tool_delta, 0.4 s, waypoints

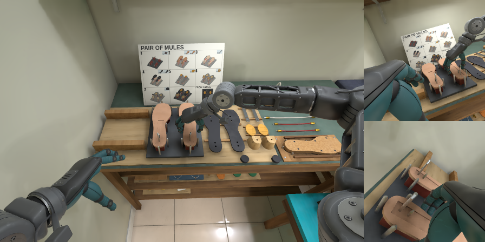R 35 563 419, -1 100 5, -100 -1 5, 59, tips 15 10 124, 24 85 125, 6 83 125, -11 43 56. L -165 415 151, 37 91 18, 2 18 -98, 96, tips 15 12 123, 21 -106 124, 4 -106 125, -13 -107 122. Head -46 50. Camera 1522, 0 77 64, 100 0 0

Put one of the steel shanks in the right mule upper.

R498501462500500500505t500497500i500502500m500503500r501498509 L500500500 E501500
